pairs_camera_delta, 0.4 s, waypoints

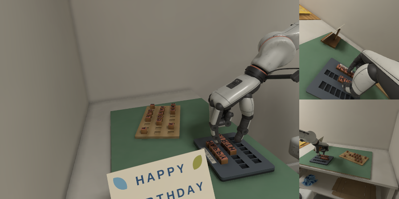R 240 117 665, 3 95 30, -99 7 -12, 25, tips 21 34 176, 22 98 178, 9 62 100, -14 59 87, -31 57 80. Base. Camera 431, -9 -94 -34

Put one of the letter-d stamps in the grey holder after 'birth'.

position x=-86 y=-44 z=+109 rotation rx=+1.5 ry=+7.0 rz=+2.2 grip=-1 thumb thumb_x=+0 thumb_y=+1 thumb_z=+0 index index_x=+0 index_y=+0 index_z=+0 middle middle_x=-1 middle_y=+0 middle_z=+6 ring ring_x=+0 ring_y=-1 ring_z=+7 little little_x=+1 little_y=-1 little_z=+4
